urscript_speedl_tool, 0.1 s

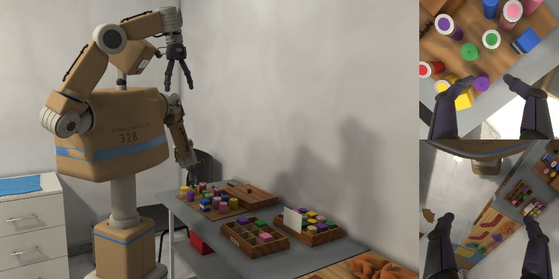R -105 72 1244, 12 99 -7, 50 0 87, 126, tips 0 -74 146, 0 74 147. L -78 662 1889, 22 98 -4, -16 0 -99, 52, tips 0 34 146, 0 -34 147. Base. Camera 781, 0 21 98, 100 -1 0

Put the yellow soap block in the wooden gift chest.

speedl(in_tool([0.000, 0.000, 0.000, 0.00, 0.00, 0.00]), a=5) # right
rq_move(0) # right
set_thumb([0.000, 0.000, 0.000]) # right
set_index([0.000, 0.000, 0.000]) # right
speedl(in_tool([-0.147, -0.181, -0.023, 0.07, 0.10, -0.46]), a=5) # left
rq_move(150) # left
set_thumb([0.000, 0.000, 0.000]) # left
set_index([0.000, 0.000, 0.000]) # left
set_base([0.000, 0.000, 0.00])
